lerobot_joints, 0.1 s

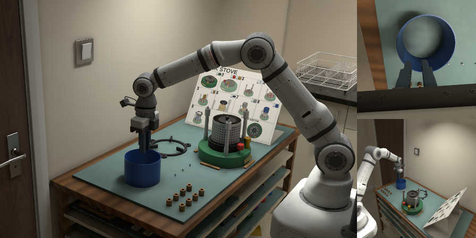R joints -22 36 82 0 62 16, 627 225 149, 0 -1 -100, 11 -99 1, 18. Torso joints 508. Base. Camera -226 1359 815, 50 -79 -36, -83 -55 5
{"j1.pos": -21.7, "j2.pos": 36.5, "j3.pos": 82.2, "j4.pos": -0.4, "j5.pos": 61.5, "j6.pos": 15.8, "grip.pos": 17, "t1.pos": 507.9, "forward.pos": 0.0, "left.pos": 0.0, "turn_left.pos": 0.0}

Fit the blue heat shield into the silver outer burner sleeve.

{"j1.pos": -23.9, "j2.pos": 40.3, "j3.pos": 76.8, "j4.pos": -0.2, "j5.pos": 62.8, "j6.pos": 17.8, "grip.pos": 17, "t1.pos": 507.9, "forward.pos": 0.0, "left.pos": 0.0, "turn_left.pos": 0.0}
